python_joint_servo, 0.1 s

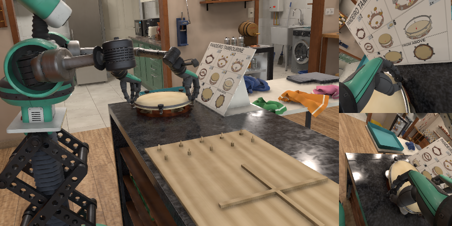R joints 104 27 -101 127 55 -61 68, 359 82 67, 4 2 -100, 72 69 4, 16, tips 15 31 124, 24 61 125, 6 63 125, -10 43 56, -22 42 51. L joints 93 5 -91 62 50 -93 98, 626 16 67, 4 2 -100, -76 -65 -4, 22, tips 15 -28 124, 24 -65 126, 7 -64 125, -10 -40 66, -21 -39 59. Torso joints 280. Base. Camera 258 -1365 444, 18 94 -30, 98 -20 -6
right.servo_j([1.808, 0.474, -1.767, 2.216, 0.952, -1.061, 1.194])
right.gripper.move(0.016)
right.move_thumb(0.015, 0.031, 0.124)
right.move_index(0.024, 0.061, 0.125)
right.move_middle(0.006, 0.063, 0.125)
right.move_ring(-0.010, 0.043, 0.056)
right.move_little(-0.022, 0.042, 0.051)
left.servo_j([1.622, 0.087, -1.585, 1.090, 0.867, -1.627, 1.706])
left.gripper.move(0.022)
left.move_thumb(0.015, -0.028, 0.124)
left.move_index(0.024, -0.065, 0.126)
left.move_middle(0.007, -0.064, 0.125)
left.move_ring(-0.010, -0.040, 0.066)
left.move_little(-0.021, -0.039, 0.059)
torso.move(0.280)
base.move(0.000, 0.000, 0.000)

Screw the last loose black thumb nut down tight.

right.servo_j([1.808, 0.474, -1.766, 2.216, 0.953, -1.062, 1.194])
right.gripper.move(0.001)
right.move_thumb(0.016, 0.045, 0.120)
right.move_index(0.023, 0.055, 0.123)
right.move_middle(0.006, 0.056, 0.122)
right.move_ring(-0.010, 0.042, 0.056)
left.servo_j([1.628, 0.270, -1.589, 1.313, 0.885, -1.384, 1.400])
left.gripper.move(0.002)
left.move_thumb(0.016, -0.041, 0.121)
left.move_index(0.023, -0.056, 0.123)
left.move_middle(0.006, -0.057, 0.123)
left.move_ring(-0.010, -0.040, 0.063)
left.move_little(-0.021, -0.039, 0.057)
